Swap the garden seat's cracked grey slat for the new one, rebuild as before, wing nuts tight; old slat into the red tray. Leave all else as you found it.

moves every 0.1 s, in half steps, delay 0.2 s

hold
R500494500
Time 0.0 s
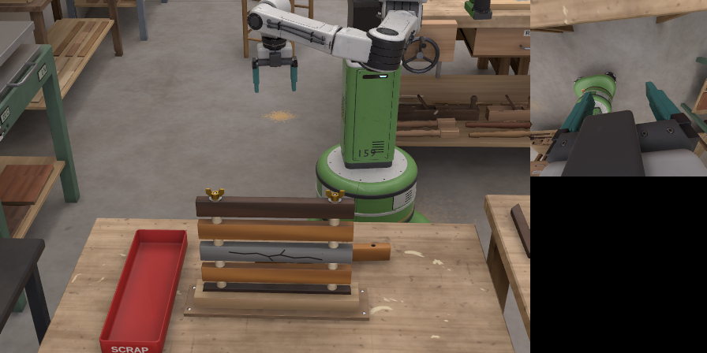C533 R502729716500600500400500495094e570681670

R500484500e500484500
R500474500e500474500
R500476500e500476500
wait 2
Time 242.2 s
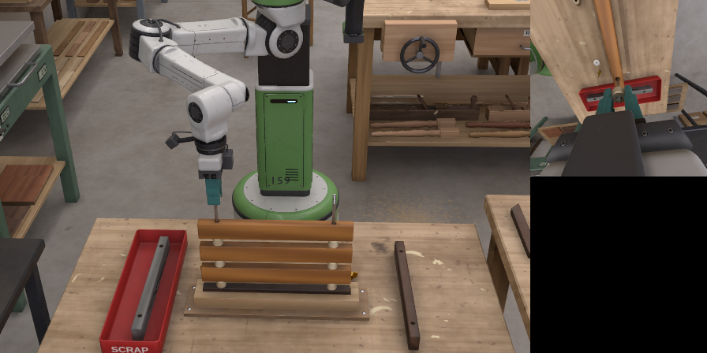C533 R467743588500600500495500400022e426674663

R500532500
R499520502
R500510500
R500502500
hold
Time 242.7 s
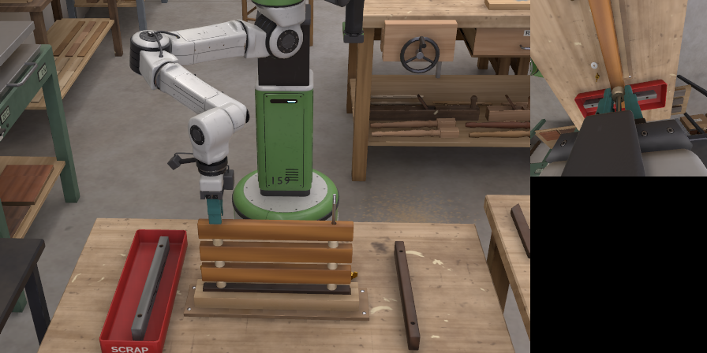C533 R467751588500600500495500400022e426678663

hold
R500500500500500500520
hold
hold
hold
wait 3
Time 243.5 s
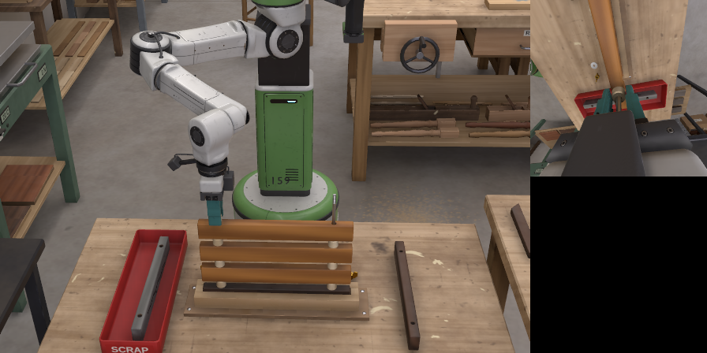C533 R467751588500600500495500400036e426678663

hold
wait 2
R500482500
R500462500
R499434502e501462505
R501414503e505446507
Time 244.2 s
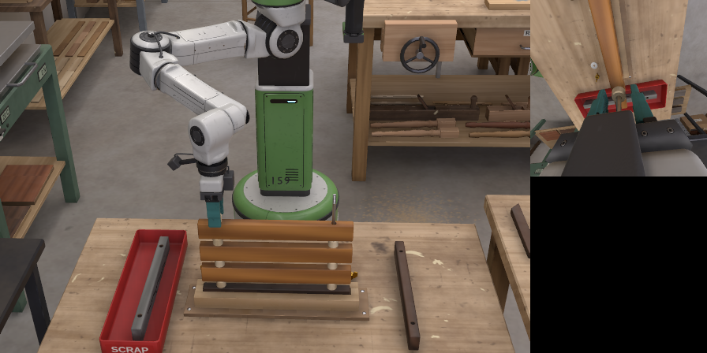C533 R467748588500600500495500400042e426676663

R502404504e507442508
R506408510e505450512
R512428528e500456521
R522456550
R536482571
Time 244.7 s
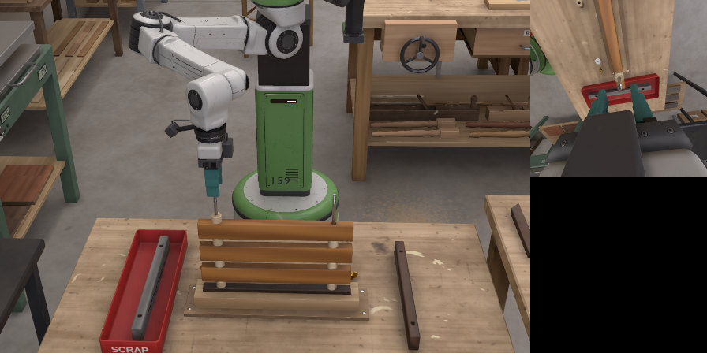C533 R469724591500600500495500400042e427663667

R546502586e483486541
R554524584e487494532
R559544570e494506510
R562566549e499526486
R560580527e507540463
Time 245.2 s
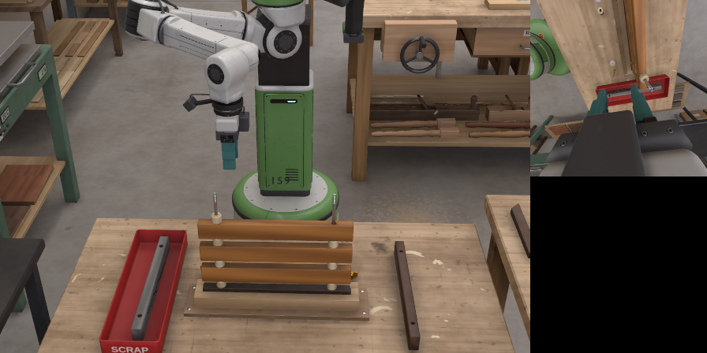C533 R481727611500600500495500400042e423660675

R559588510e513550450
R556592499e518554444
R553592496
R553592496
R553592496
